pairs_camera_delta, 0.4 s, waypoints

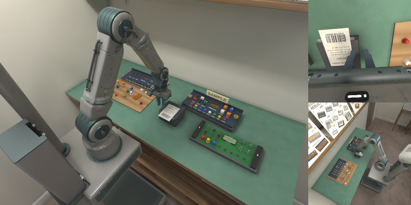R 42 11 1026, 6 72 69, -80 -38 46, 23. Base. Camera 820, -6 -72 -69

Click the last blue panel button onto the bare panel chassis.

position x=-107 y=-64 z=+76 rotation rx=+0.1 ry=-0.2 rz=+0.1 | base forward=+0 left=+0 turn_left=+0.0
